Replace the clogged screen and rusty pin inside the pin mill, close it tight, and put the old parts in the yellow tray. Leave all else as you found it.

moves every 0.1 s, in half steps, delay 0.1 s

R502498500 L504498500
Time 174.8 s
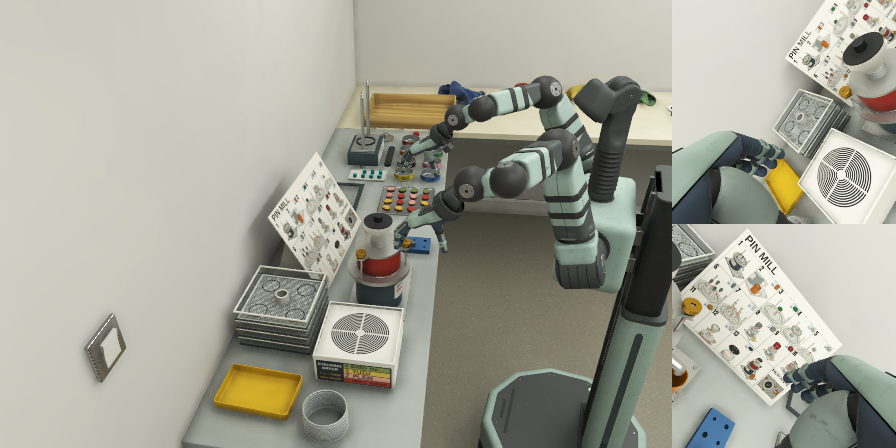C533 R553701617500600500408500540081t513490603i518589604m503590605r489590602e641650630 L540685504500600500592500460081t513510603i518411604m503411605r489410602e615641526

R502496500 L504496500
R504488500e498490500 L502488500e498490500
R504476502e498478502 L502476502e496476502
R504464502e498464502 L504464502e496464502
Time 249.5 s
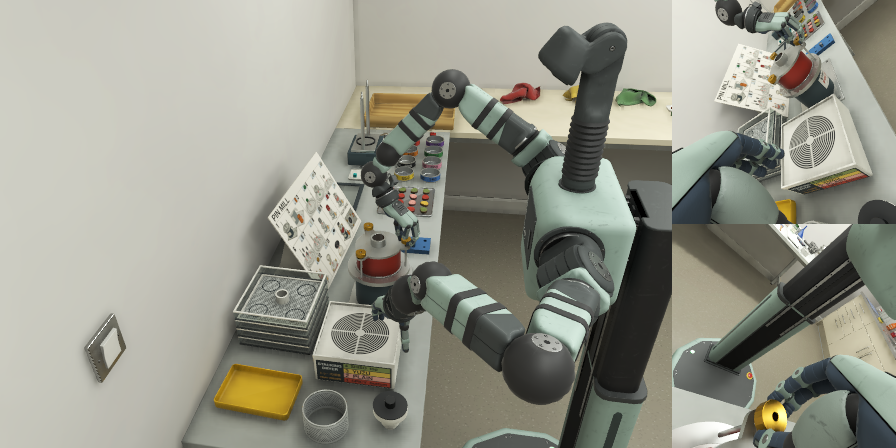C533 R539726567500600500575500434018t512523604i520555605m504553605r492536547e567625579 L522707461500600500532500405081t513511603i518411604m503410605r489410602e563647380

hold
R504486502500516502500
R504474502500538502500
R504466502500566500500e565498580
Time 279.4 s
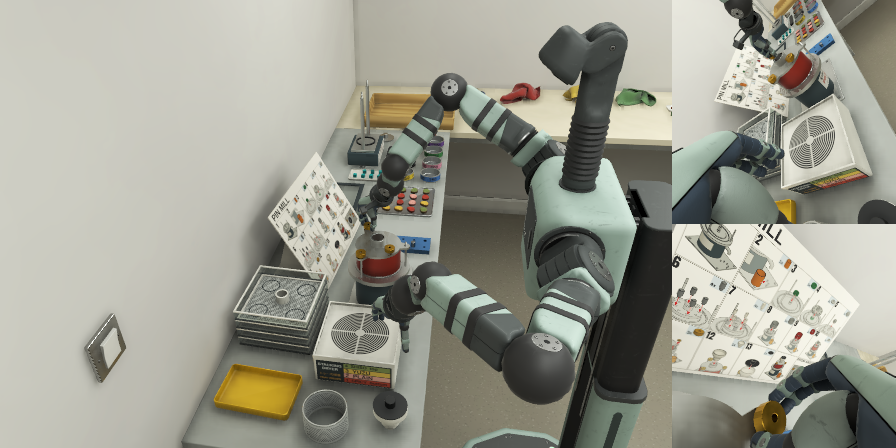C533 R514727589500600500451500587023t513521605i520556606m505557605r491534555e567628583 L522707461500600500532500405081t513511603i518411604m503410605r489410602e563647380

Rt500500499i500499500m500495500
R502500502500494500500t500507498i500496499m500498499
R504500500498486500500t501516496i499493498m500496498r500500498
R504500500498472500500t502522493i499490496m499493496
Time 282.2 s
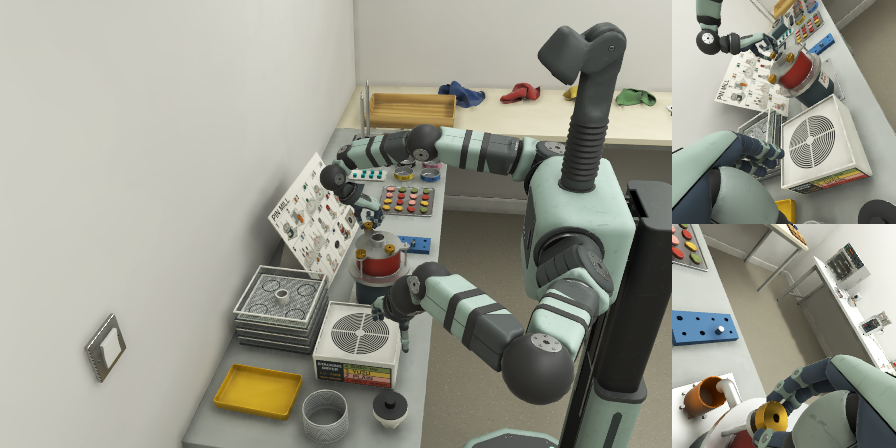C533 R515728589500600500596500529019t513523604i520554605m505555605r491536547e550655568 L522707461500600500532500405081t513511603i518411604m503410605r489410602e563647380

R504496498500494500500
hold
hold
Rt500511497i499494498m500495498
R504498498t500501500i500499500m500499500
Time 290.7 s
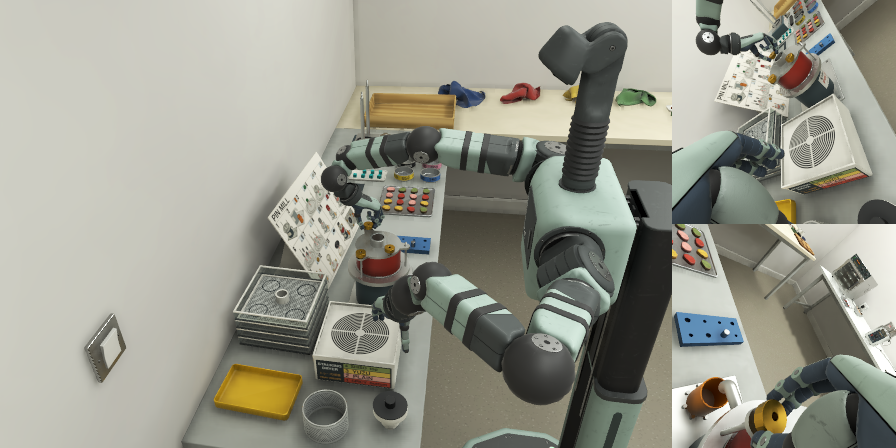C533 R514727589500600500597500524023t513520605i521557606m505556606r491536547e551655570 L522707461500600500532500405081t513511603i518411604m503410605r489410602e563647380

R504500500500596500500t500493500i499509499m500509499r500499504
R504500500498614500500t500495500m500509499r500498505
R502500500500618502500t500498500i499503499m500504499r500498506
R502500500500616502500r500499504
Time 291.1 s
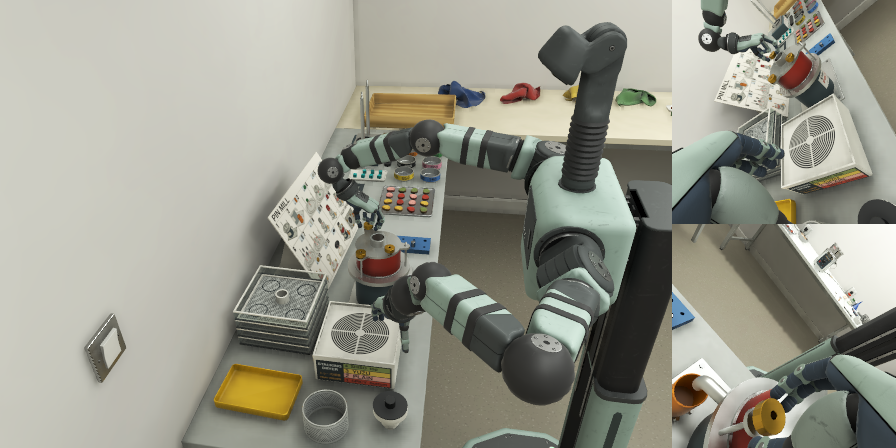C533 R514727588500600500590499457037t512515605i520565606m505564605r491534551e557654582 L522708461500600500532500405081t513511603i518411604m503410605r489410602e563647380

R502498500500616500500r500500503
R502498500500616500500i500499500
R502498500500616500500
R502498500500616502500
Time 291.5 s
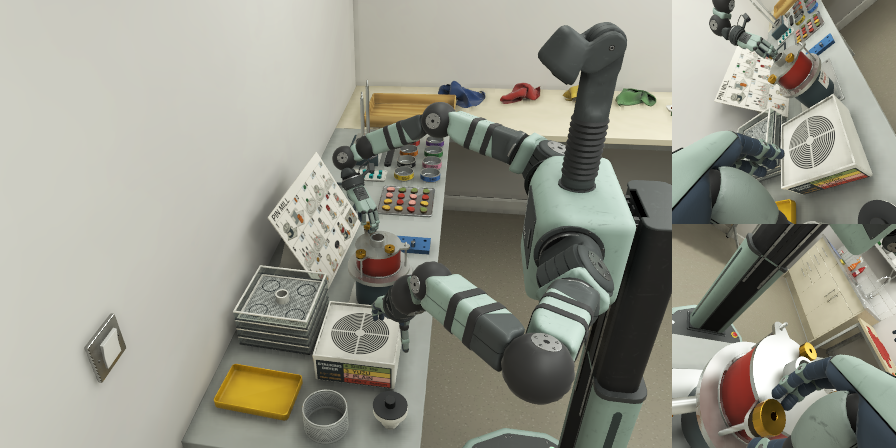C533 R514727589501600500527500404036t512515605i520564605m505564605r491534555e568645595 L522707461500600500532500405081t513511603i518411604m503410605r489410602e563647380

R500500500500616502500
R500500500500616500500
R502500500500616500500e573472541
R502500500502616500500
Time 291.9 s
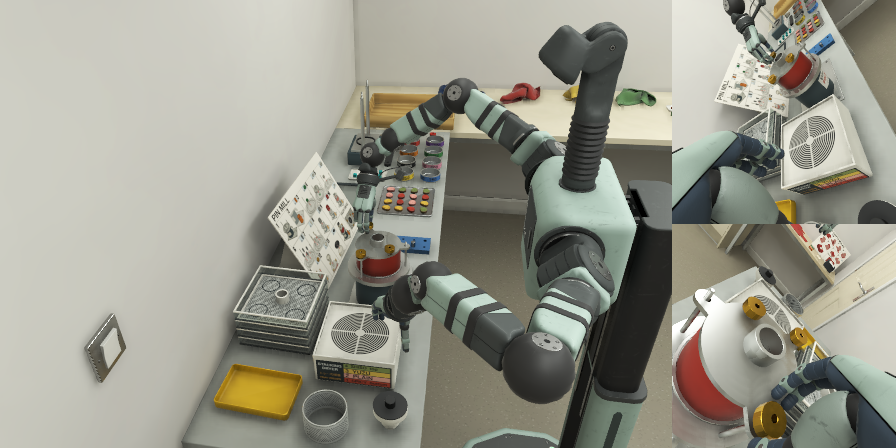C533 R513727589501600500446500416036t512515605i520563605m505564605r491534555e584636605 L522707461500600500532500405081t513511603i518411604m503410605r489410602e563647380

R502500502502616500500
R502500502502616500500
R502498502502616500500
R500496502502610502500e464478468
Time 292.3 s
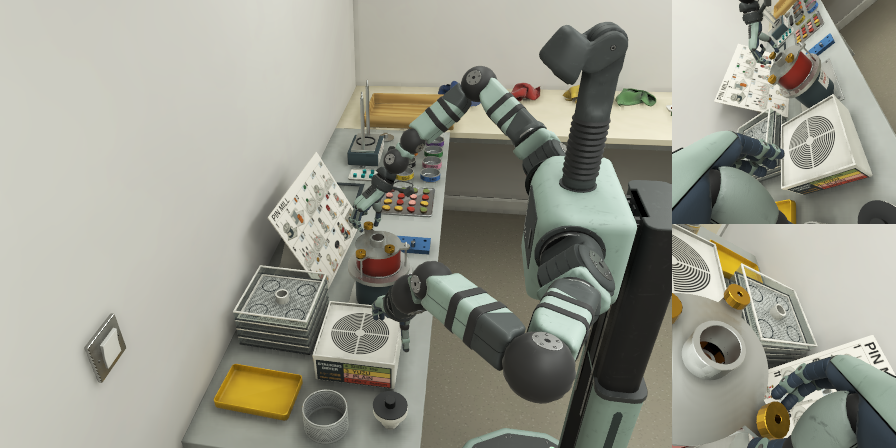C533 R514727589501600500400501495036t512515605i520563605m505564605r491534555e589631605 L522707461500600500532500405081t513511603i518411604m503410605r489410602e563647380

R500498502502606502500
R502498502502604500500
R504496502502604500500
R504496502502594502500
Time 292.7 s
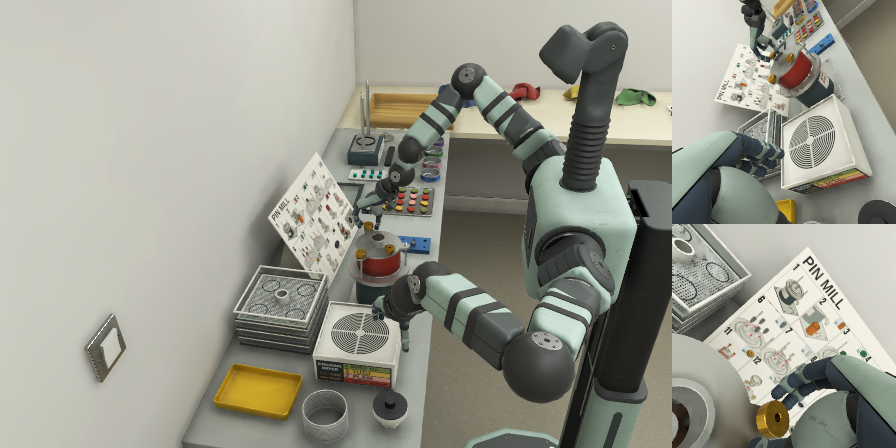C533 R514727590501600500417501556036t512515605i520563605m505564605r491534555e575627592 L522707461500600500532500405081t513511603i518411604m503410605r489410602e563647380

R504498502502574502500
R504498502500548500500
R504500502500524500500
hold
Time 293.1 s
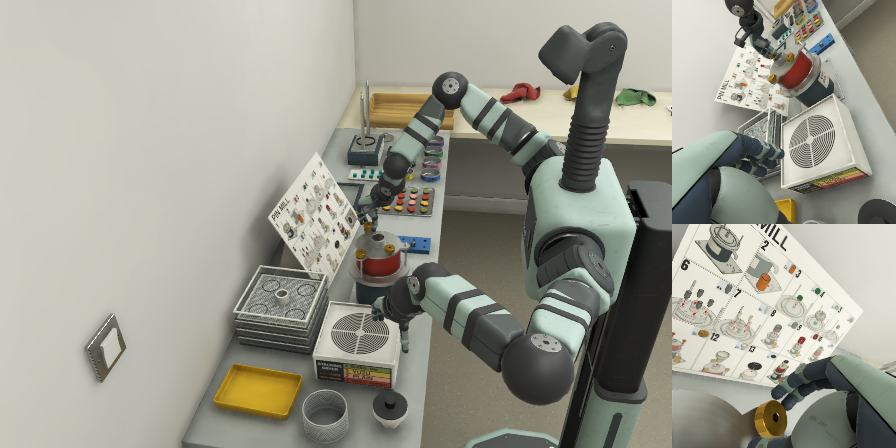C533 R514727589500600500451500587036t512515605i520563605m505564605r491534555e567628583 L522708461500600500532500405081t513511603i518411604m503410605r489410602e563647380

R502500502
hold
Rt500504500i500497500m501498500
R502500502500498500500t500505500i500495500m501496500
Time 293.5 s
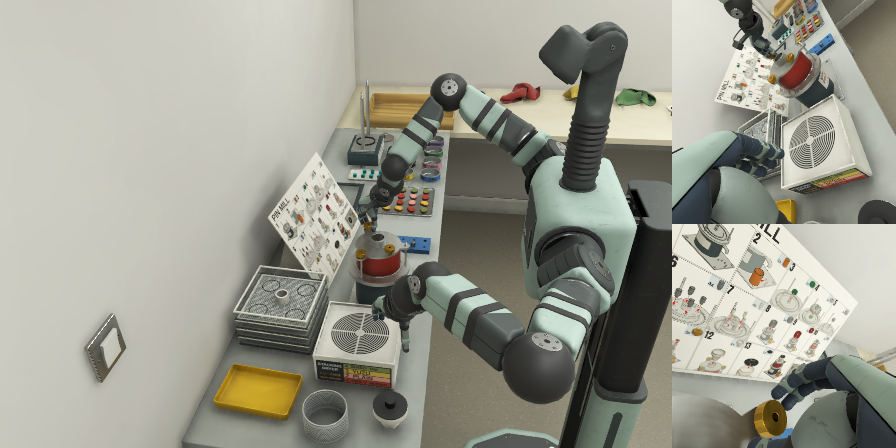C533 R514727589500600500452500588035t512516605i520563605m505563605r491534555e566628583 L522707461500600500532500405081t513511603i518411604m503410605r489410602e563647380

Rt500505500m500496500
Rt500505500i500495500m500496500
R504498500500498500500t500505500i500495500m500496500
Rt500500499i500495500m500496501
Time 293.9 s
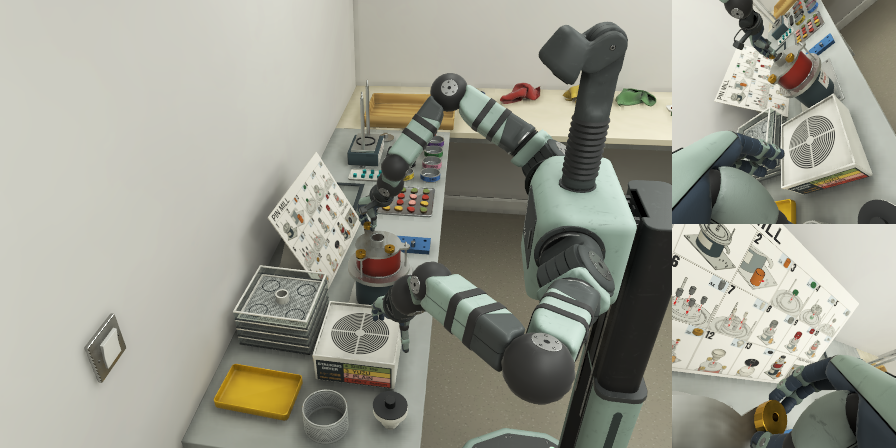C533 R514727590500600500451500587024t513521605i520557605m505558605r491534555e567628583 L522707461500600500532500405081t513511603i518411604m503410605r489410602e563647380

R502498502500498500500t500499500i501500500m500496501
R502500502498496500500i500500499m500495500
R502500500498490500500m500494500
R502498500500482500500t500503499i499498500m500498499e512502519
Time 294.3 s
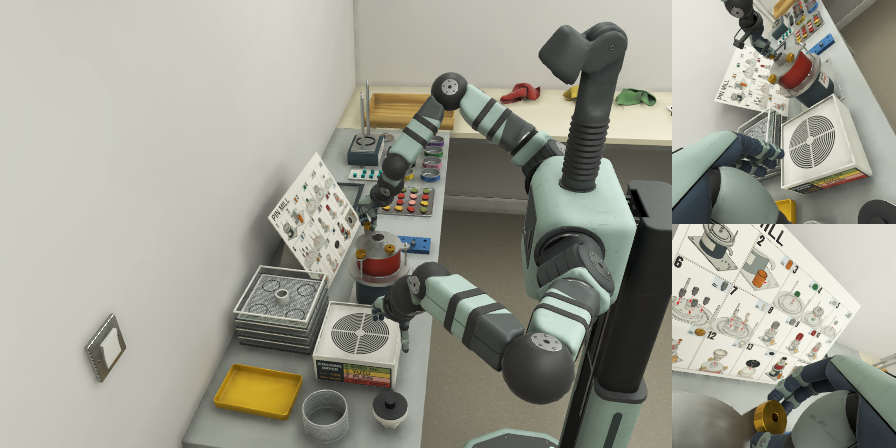C533 R514727590500600500447500585023t513520605i520556605m505553606r491534555e568628584 L522707461500600500532500405081t513511603i518411604m503410605r489410602e563647380

R502498500500462500500t501508498i499496500m500497498r500500499
R500500498498430500500t501512497i499494499m500495497r500500497
R500500498498408500500t501513497i499493498m500493497
R500500498498398502500t501513497
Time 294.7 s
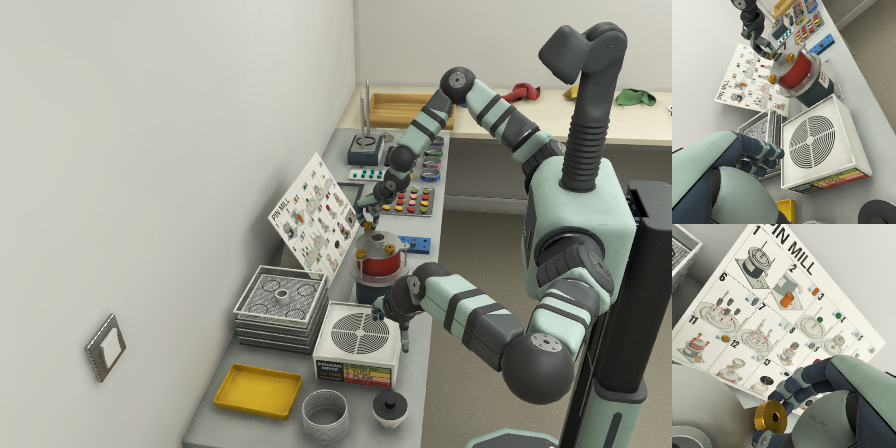C533 R514727590501600500412501548020t512522604i520555605m506553605r491534552e578627595 L522707461500600500532500405081t513511603i518411604m503410605r489410602e563647380

R500500496498396502500r500500498
R499500494498392500500r500500498
R499500494500386500500t502515496i499493498m499493497r500500498
R499500494500382502500t502517495i499492498m499492497r500501498
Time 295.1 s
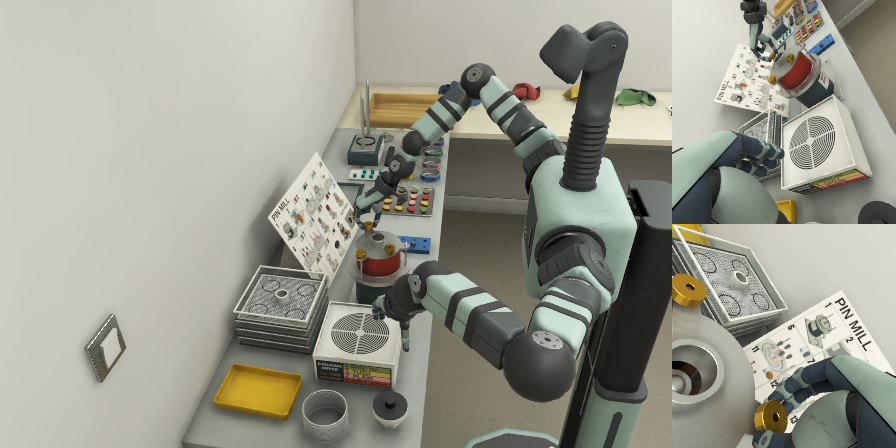C533 R514727590501600500402501482020t512522604i519555605m505553605r491534550e590631606 L522707462500600500532500405081t513511603i518411604m503410605r489410602e563647380

R501500494498380502500t502519494i499491497m499491496r500501498
R501498494498380502500m500492497r500501498
R501498494500382500500r500501498
R501498494500382500500m500493497
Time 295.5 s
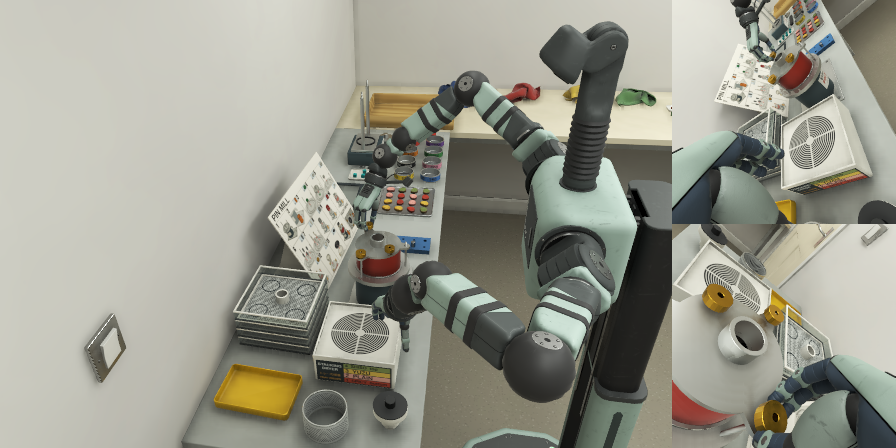C533 R514727589500600500449500414019t512522604i520554605m505552605r491535548e581636603 L522707462500600500532500405081t513511603i518411604m503410605r489410602e563647380

R503498494500382500500
R503498494500384500500
R504498496500384500500
R506496495500384500500
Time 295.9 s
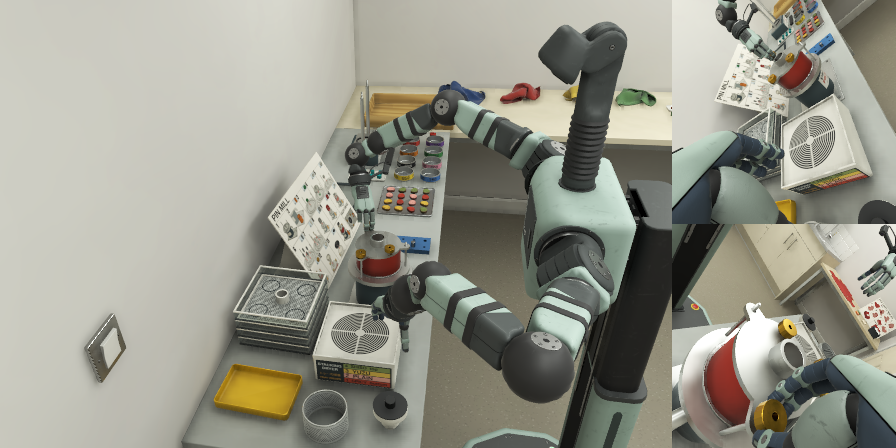C533 R514727589500600500540500408019t513522604i520555605m505552605r491536547e566647593 L522707461500600500532500405081t513511603i518411604m503410605r489410602e563647380

R506496495500384500500e441550432
R506496497500384498500
R506496497500384498500
R506496499502382500500
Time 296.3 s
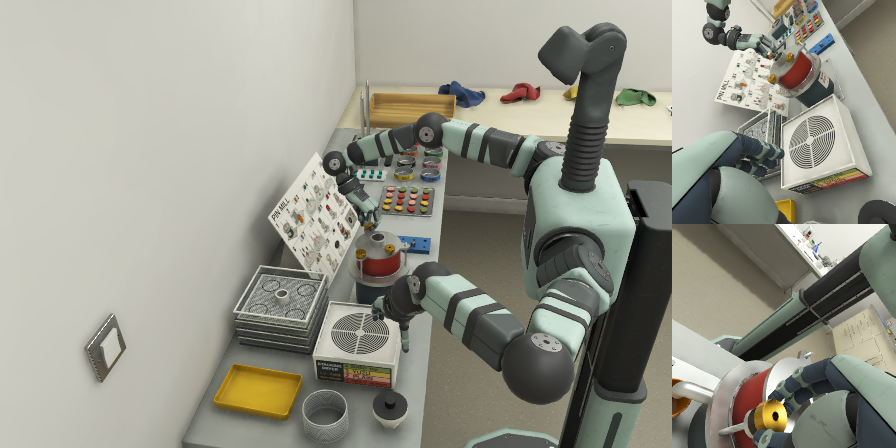C533 R514727589500600500595500470018t512522604i520555605m505552605r491536547e555654580 L522707461500600500532500405081t513511603i518411604m503410605r489410602e563647380

R504494502502384500500
R504492502500406500500
R504494500500434500500
R504496502500466500500
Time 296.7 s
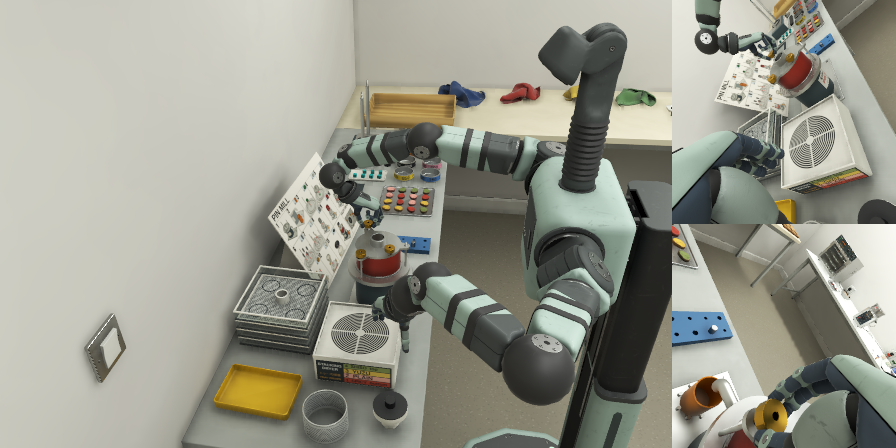C533 R515726588500600500596500527018t512523604i520555605m505552605r491536547e551653568 L522707461500600500532501405081t513511603i518411604m503410605r489410602e563647380

R504498502500488500500
R504500502498498500500t501516495m500493498
Rt501512497i499492498m500496499
R504498502500502500500
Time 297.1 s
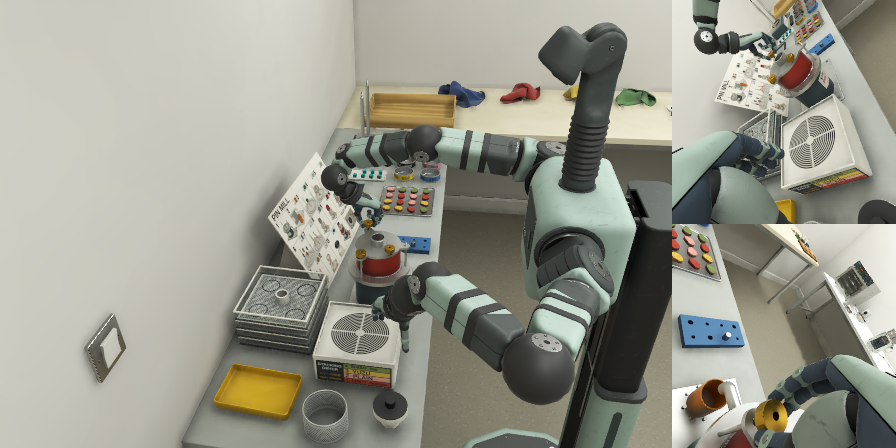C533 R515726589500600500595500532019t512523604i520555605m505553605r491536547e550654567 L522707461500600500532500405081t513511603i518411604m503410605r489410602e563647380

R504488502500512500500m500495498
R504476502500528502500
R506468499500554502500
R508464499500580500500
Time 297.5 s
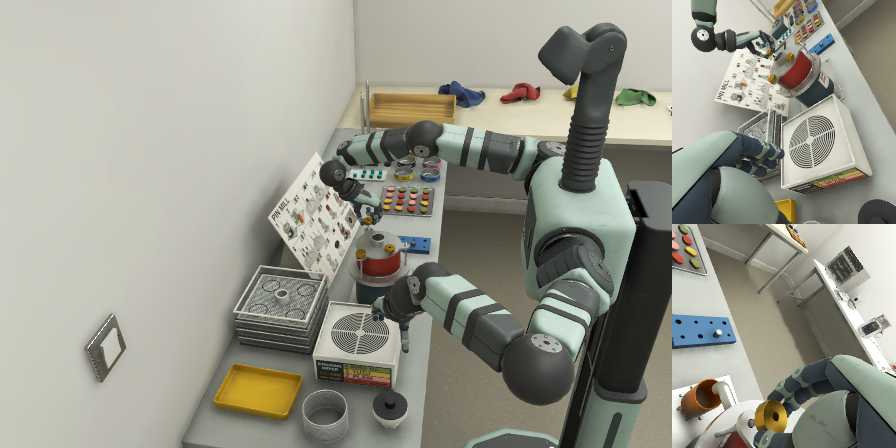C533 R514722589500600500599500512019t512522604i520555605m505553605r491536547e552650570 L522708461500600500532500405081t513511603i518411604m503410605r489410602e563647380

R525470487498592500500t502513497
R543482473498596500500t502515496i499491497m500494498
R551494466500596500500t503517495i498490497m500493497
R549498467500594500500t503518495i498489497m500492497
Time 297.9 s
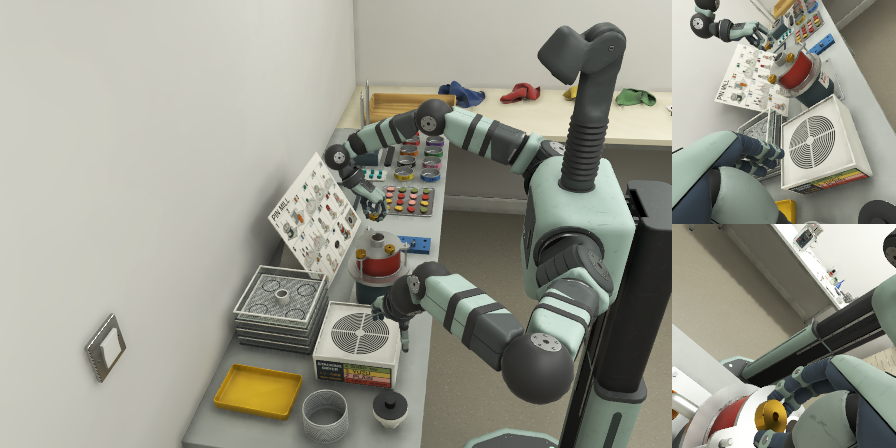C533 R522718584500600500579500439019t512522604i520555605m505553605r491536547e560638580 L522707461500600500532500405081t513511603i518411604m503410605r489410602e563647380

R549504467500576500500t503518494
R549510469500552500500
R536522478500526500500
R515530490500510500500t502516495m500494497
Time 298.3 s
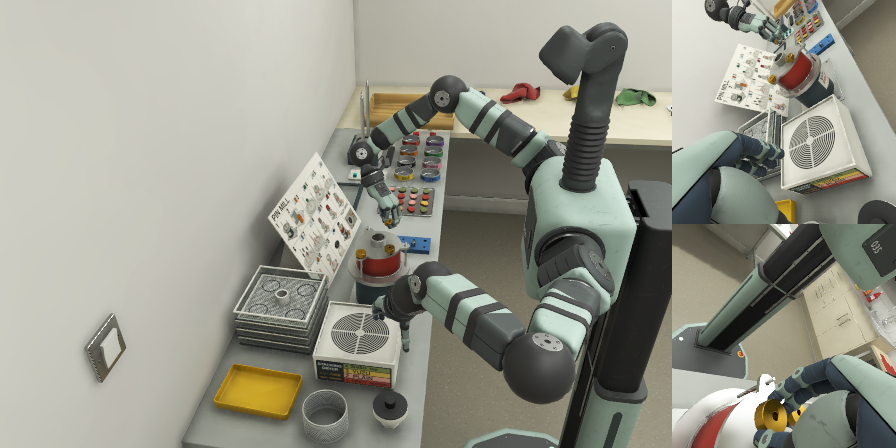C533 R530720578500600500556500417018t512523604i520555605m505552605r491536547e566629583 L522707461500600500532500405081t513511603i518411604m503410605r489410602e563647380

R504534498t501512497i499491497m501496498
R502530500
R502518502
Ri499492498
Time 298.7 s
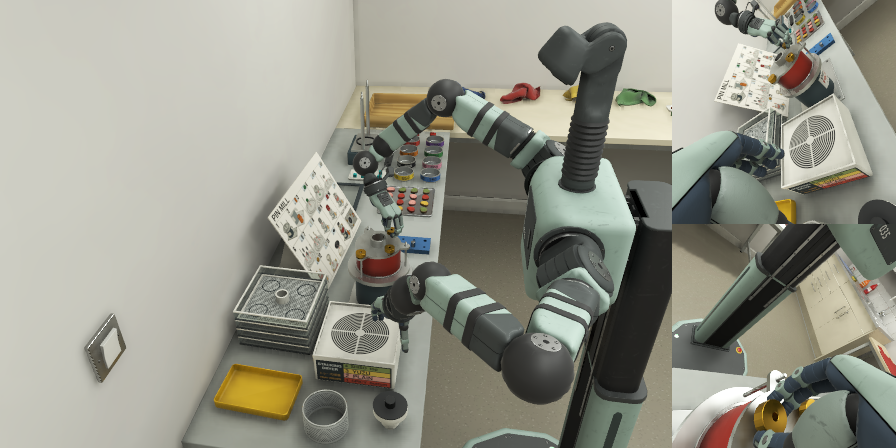C533 R530727578501600500555500416019t511522604i520554605m506553605r491536547e564632583 L522708461500600500532500405081t513511603i518411604m503410605r489410602e563647380

R504498500
hold
hold
R502502500
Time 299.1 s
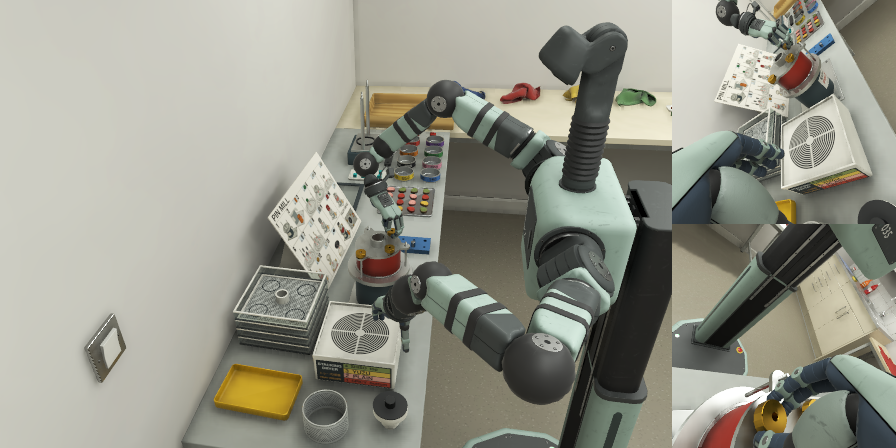C533 R530727578500600500555500417019t511522604i521554605m506553605r491536547e564632583 L522707461500600500532500405081t513511603i518411604m503410605r489410602e563647380

R502506500t503513497i498492497m499496499
R502508500
R502508500
R504508500
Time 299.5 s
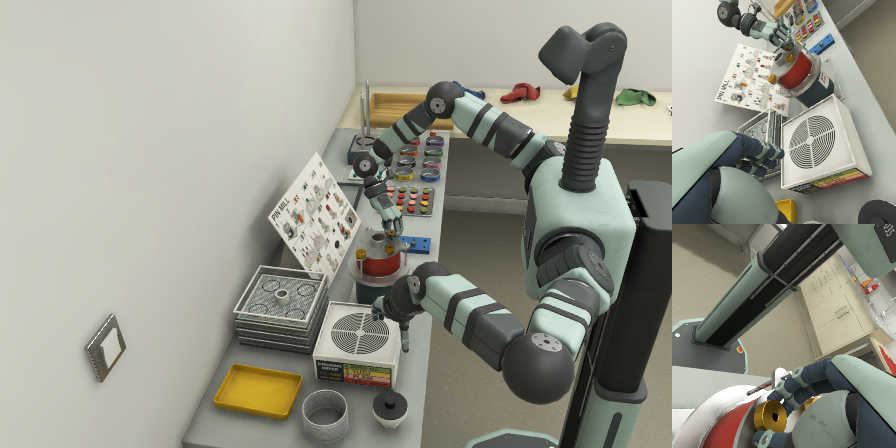C533 R530728578500600500555500417019t512522604i520555605m505553605r491536547e564633583 L522707461500600500532500405081t513511603i518411604m503410605r489410602e563647380

R502498500
Rt503515496i498491497m500495498
hold
R504500502
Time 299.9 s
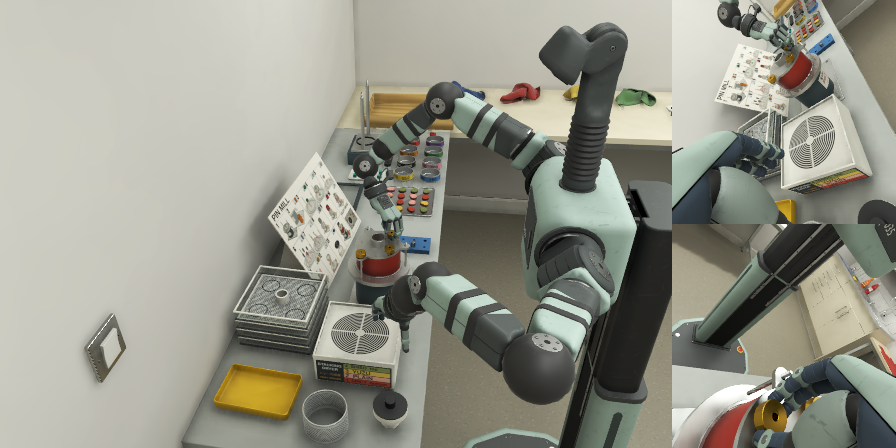C533 R530728578500600500555500417019t513522604i519555605m505552605r491536547e564634583 L522707461500600500532500405081t513511603i518411604m503410605r489410602e563647380

Rt502515496m500496499
hold
Rt502514496i499491497
Rt501507498i500495499m500498499
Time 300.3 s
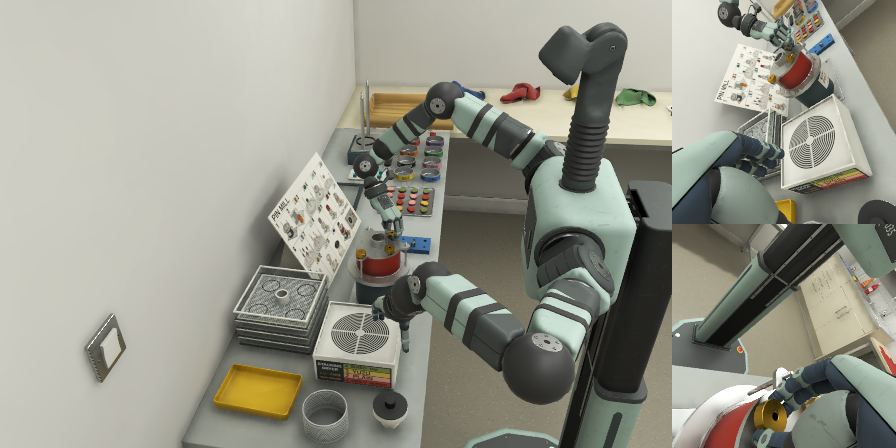C533 R530728578500600500555500417019t513522604i519555605m505552605r491536547e564633583 L522707461500600500532500405081t513511603i518411604m503410605r489410602e563647380

R502500500500498500500t500499500i500499500m500500499
Ri500501500m500501500
R502498500500500500500m500501500
Rt500499500i499501500m500501500
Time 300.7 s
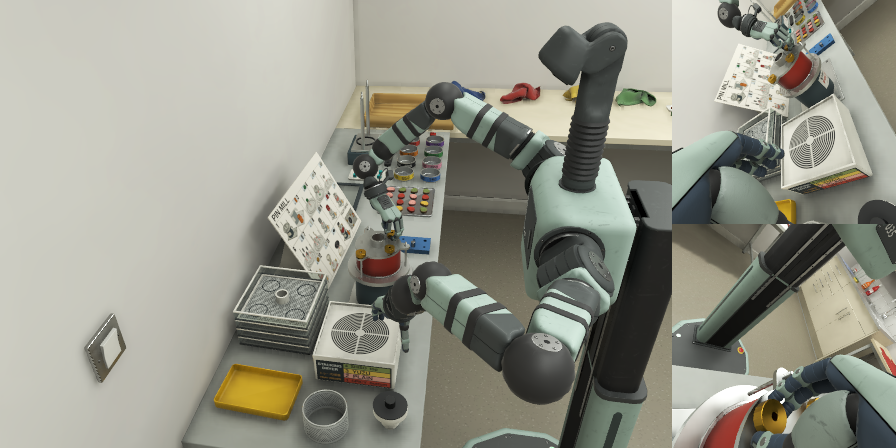C533 R530728578500600500556500417022t513520604i520556605m505554605r491536547e564634583 L522707461500600500532500405081t513511603i518411604m503410605r489410602e563647380

Ri499502500m500502500
R504490500t500495500i500506500m500506500r500500501
R504476500t500495500i501507500m500509500r500499504
R502466500i501504500r500499504
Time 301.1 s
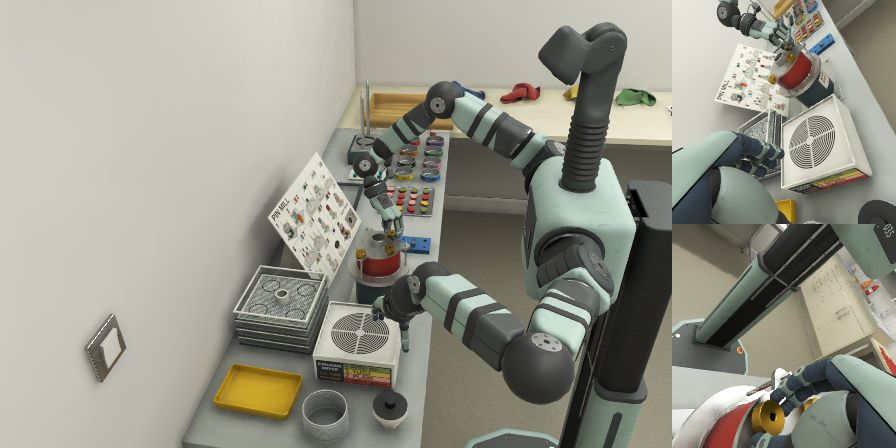C533 R530726578500600500556500417031t512517604i519562605m505559605r491535549e564632583 L522707461500600500532500405081t513511603i518411604m503410605r489410602e563647380

R502462500r500499505
R497468494500512500500r500499504
R484478486500528500500r500499504
R478488480500556500500
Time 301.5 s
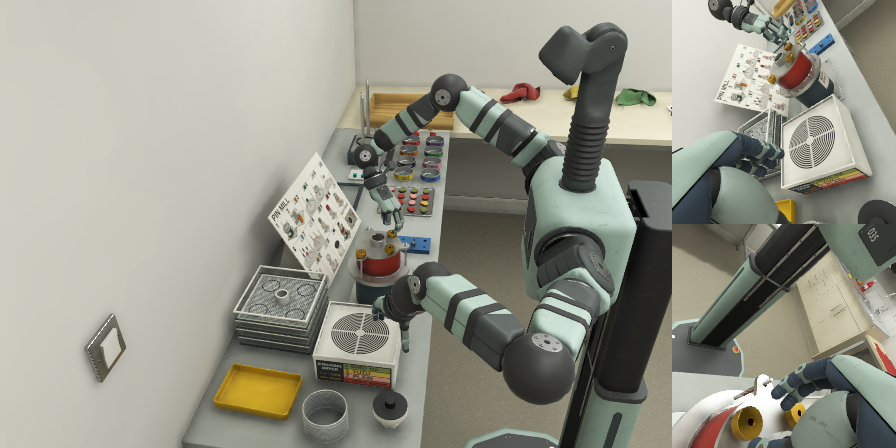C533 R528720577500600500548500412036t512515604i520563605m505563605r491534554e567628584 L522707461500600500532500405081t513511603i518411604m503410605r489410602e563647380

R478496478500586500500
R478498478500606502500t500501500
R480500478500610502500
R479500476500610502500
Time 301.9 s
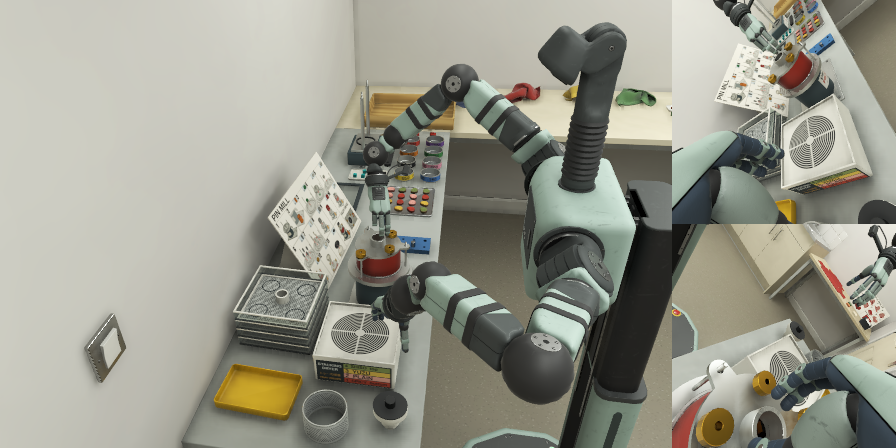C533 R523719572500600500480500402035t512515604i520563605m505563605r491534555e577623591 L522707461500600500532500405081t513511603i518411604m503410605r489410602e563647380

R477500476500612500500
R473500477500612500500e526474499
R474500479500612502500
R476500480502610502500
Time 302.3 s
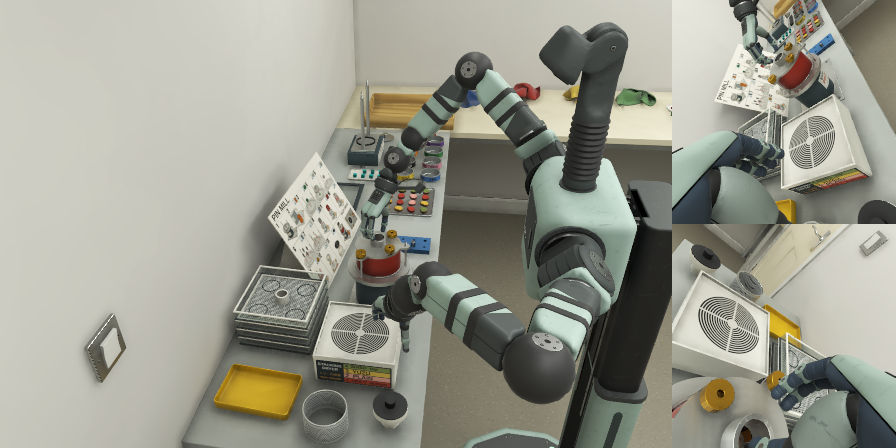C533 R518720567501600500415501447035t512516604i520563605m505563605r491534555e582618591 L522707461500600500532500405081t513511603i518411604m503410605r489410602e563647380

R478498480502606502500e469474437
R478498480502602502500e455480420
R478498482500598502500
R478498482500596502500
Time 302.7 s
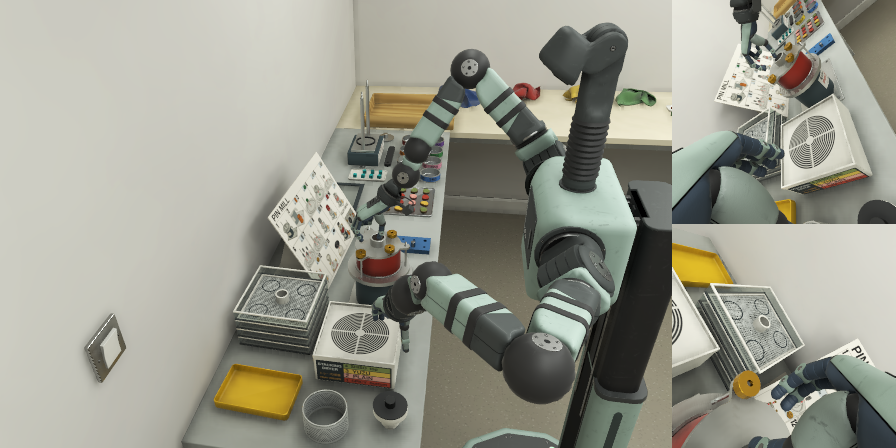C533 R512720563501600500403501525035t512516604i520563605m505563605r491534555e574613575 L522707461500600500532500405081t513511603i518411604m503410605r489410602e563647380

R478496482500600502500
R478496482500602502500
R480498482500586502500
R482500484500560500500
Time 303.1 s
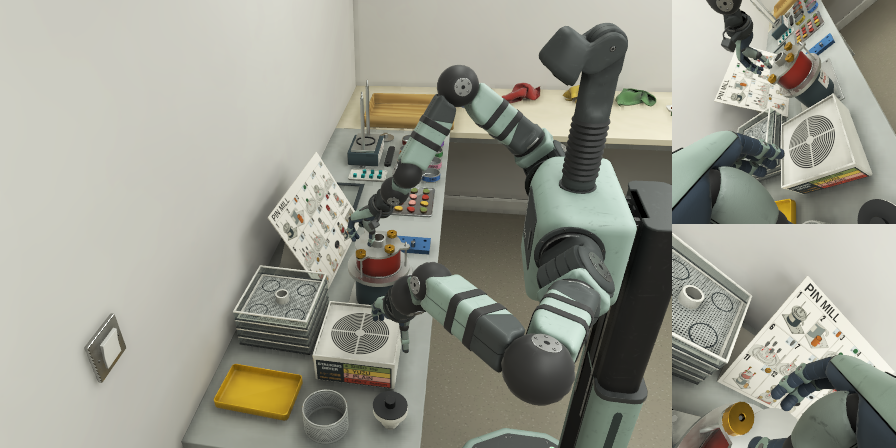C533 R508720558500600500433500575035t512516604i520563605m505563605r491534555e564616552 L522708461500600500532500405081t513511603i518411604m503410605r489410602e563647380

R489500491500532500500
hold
hold
hold
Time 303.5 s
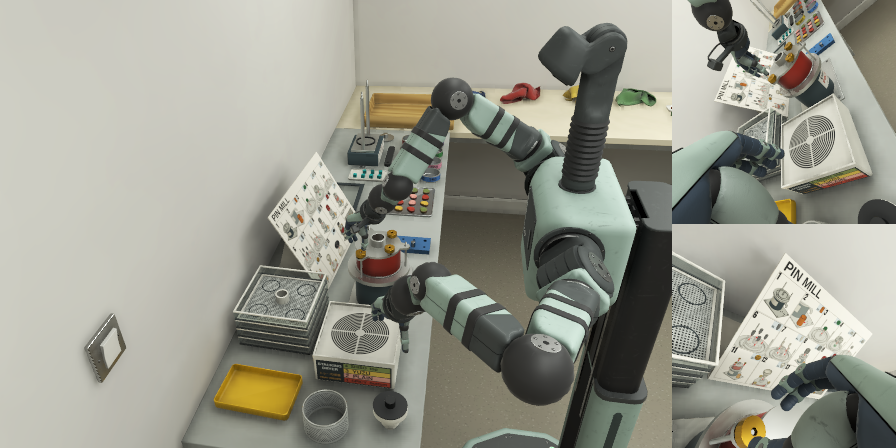C533 R506720557500600500445500583035t512516604i520563605m505563605r491534555e562619548 L522707461500600500532500405081t513511603i518411604m503410605r489410602e563647380

hold
hold
R502498502
R502498504
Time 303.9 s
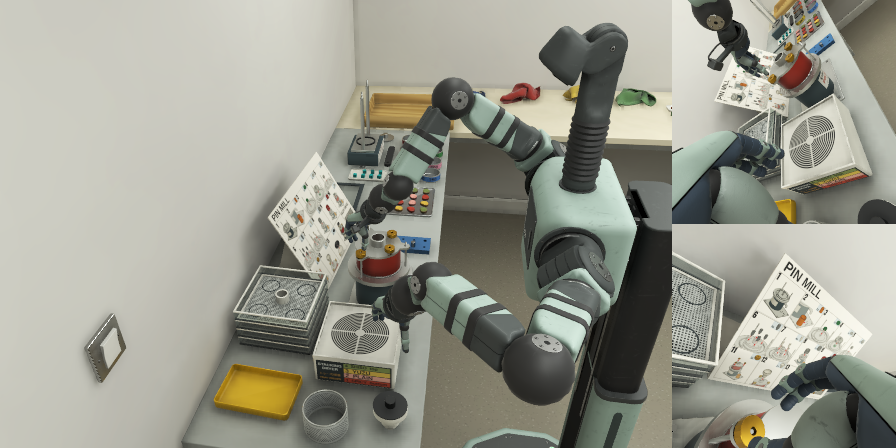C533 R506720557500600500444500583035t512516604i520563605m505563605r491534555e562619548 L522707461500600500532500405081t513511603i518411604m503410605r489410602e563647380

hold
R502498504
hold
hold
R506510501
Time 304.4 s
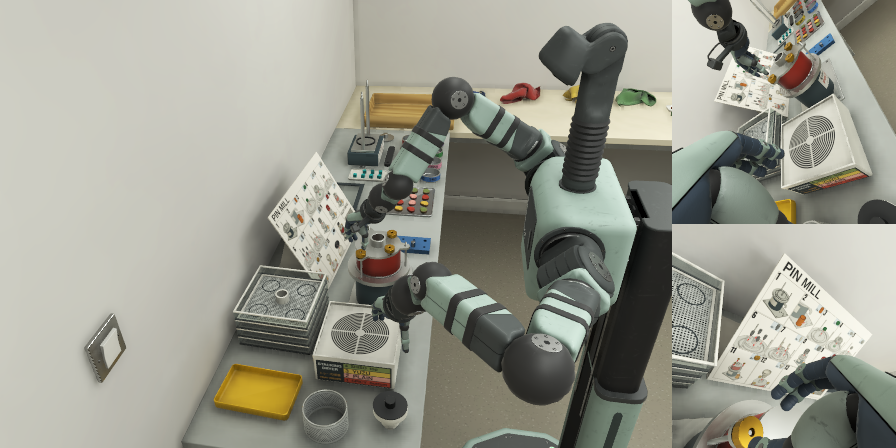C533 R506720557500600500444500583035t512516604i520563605m505563605r491534555e562618549 L522707461500600500532500405081t513511603i518411604m503410605r489410602e563647380

R510522501
R512528501
R508528501
R504526502
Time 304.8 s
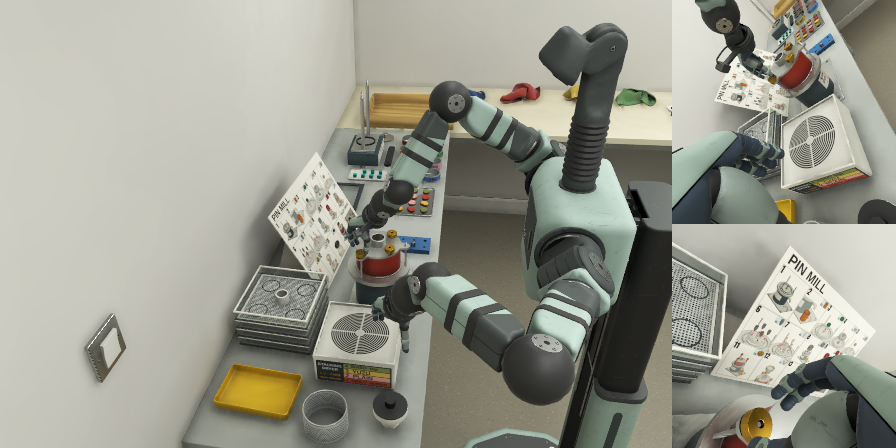C533 R508725557500600500444500583035t512516604i520563605m505563605r491534555e560621548 L522707461500600500532500405081t513511603i518411604m503410605r489410602e563647380

R502524502
hold
R502504502
hold
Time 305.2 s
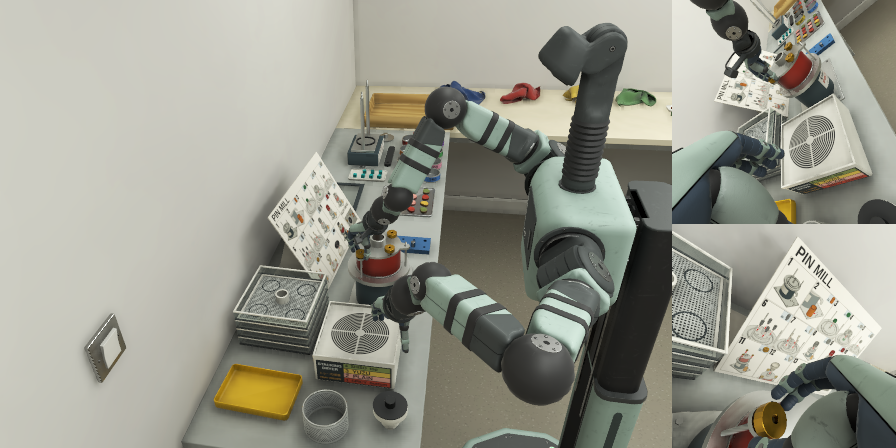C533 R508728557500600500444500583035t512516604i520563605m505563605r491534555e558624548 L522707461500600500532500405081t513511603i518411604m503410605r489410602e563647380

hold
R504498502t500502500i500499500m501498500
Rt500505500i500495500m501495500
R504498502m500495500
R504498502500498500500t500505500i500495500m500495500
Rt500499500i500495500m500495500
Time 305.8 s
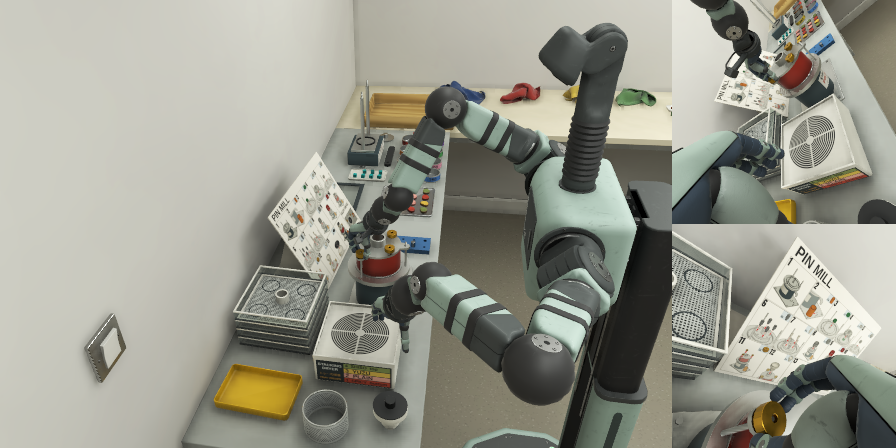C533 R508728557500600500444500583027t513519605i520559605m505559605r491534555e559623548 L522707461500600500532500405081t513511603i518411604m503410605r489410602e563647380

Ri500495500m500495500
Ri500495500m500495500
R502500502500498500500i500501500m500495500
R502500502500496500500t500502500i500499500m500499500
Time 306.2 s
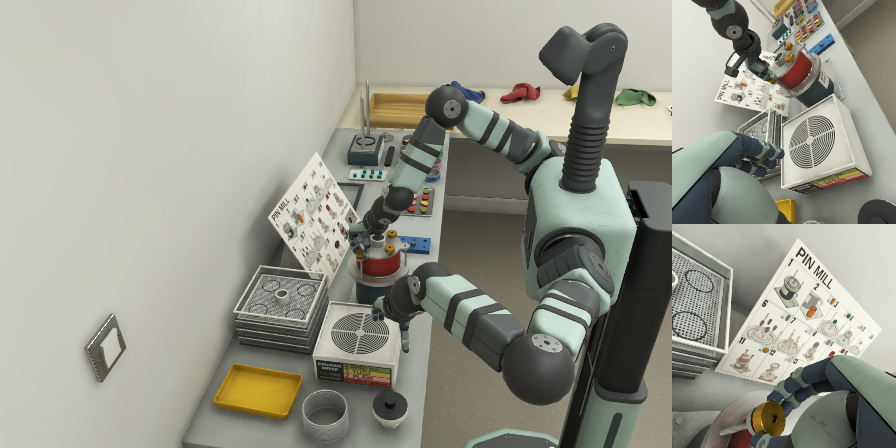C533 R508728557500600500444500583023t512518605i520554606m505553606r491534555e559623548 L522707461500600500532500405081t513511603i518411604m503410605r489410602e563647380

R504500500500494500500t501512497i499494498m500495497r500500499
R504500500500490500500t502521495i498490497m499492496r500500497
R502500500500482500500t501517495
R502498502500472500500t502518495i499490497m499491496
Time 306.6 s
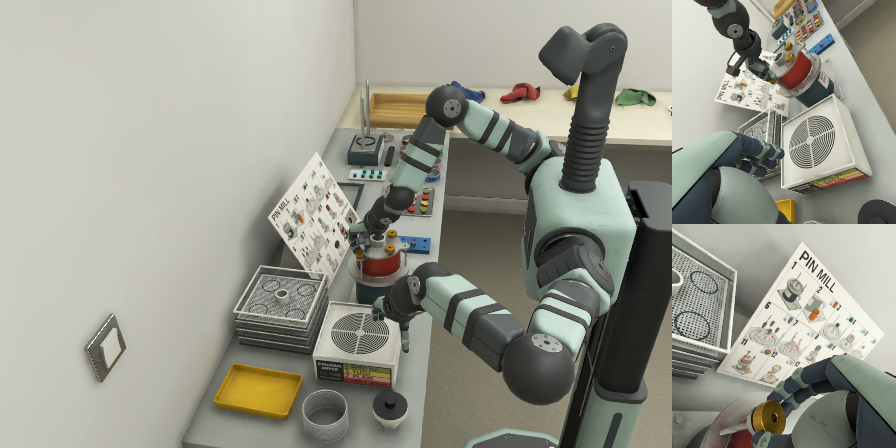C533 R508728557500600500439500579019t512521604i520554605m505552605r491534554e559623549 L522707461500600500532500405081t513511603i518411604m503410605r489410602e563647380

R502498502500460500500i499489497r500500498
R502500502498446500500t501518494m500491496r500500498
R502500502498432500500t501519494i498489496r500500498
R502500500498416500500t501520494r500500498
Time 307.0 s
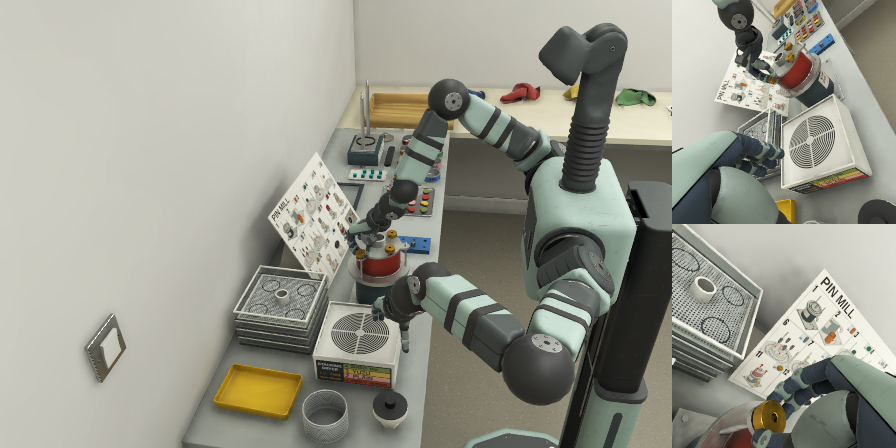C533 R508728557500600500417500555018t513522604i520554605m505551605r491534551e562619557 L522707461500600501532501405081t513511603i518411604m503410605r489410602e563647380

R504502500500404500500i498488496m500491496r500501498
R504502500500396500500t501521493r500501498
R504500500500392498500t501524491i498486495m500489495r500501498
R504500500498388498500t501525491i498485495
